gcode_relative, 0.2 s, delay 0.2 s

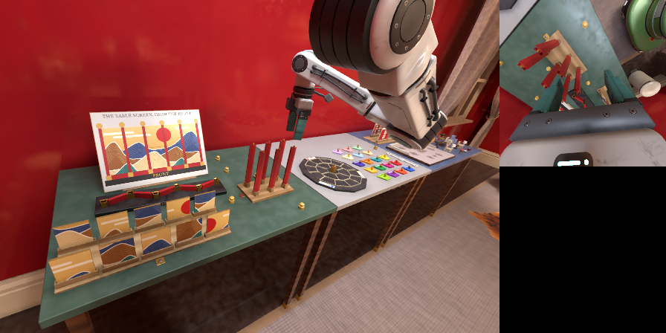R 675 -265 310, -1 1 -100, -91 41 1, 77. Base. Camera 110 303 570, 72 -51 -47, -52 -85 13

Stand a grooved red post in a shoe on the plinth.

G91 G1 X40.8 Y19.3 Z-8.7 A-0.2 B0.0 C6.9 S29.8
